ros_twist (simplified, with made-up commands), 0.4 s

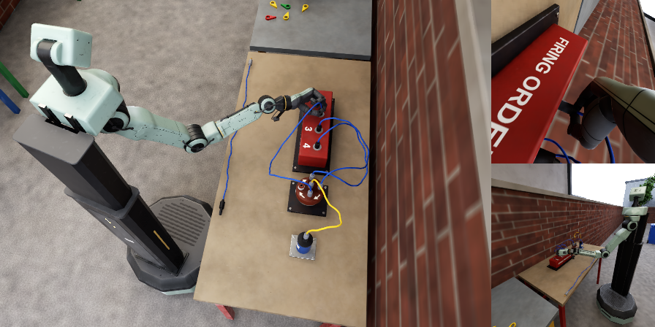R 615 -616 1002, -9 -97 -21, 99 -10 7, 0, tips 21 50 127, 25 60 131, 8 54 76, -14 52 68. Base. Camera -394 -768 2345, 42 24 -88, 41 -91 -6

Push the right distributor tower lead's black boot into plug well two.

twist: {linear: {x: -0.009, y: -0.013, z: -0.003}, angular: {x: 0.00, y: 0.00, z: 0.00}}
gripper: {position: 0.000}
thumb: {thumb_x: -0.012, thumb_y: -0.098, thumb_z: 0.057}
index: {index_x: -0.021, index_y: 0.101, index_z: 0.061}
middle: {middle_x: 0.000, middle_y: -0.003, middle_z: 0.021}
ring: {ring_x: 0.000, ring_y: -0.006, ring_z: 0.021}
cmd_vel: {linear: {x: 0.000, y: 0.000}, angular: {z: 0.003}}
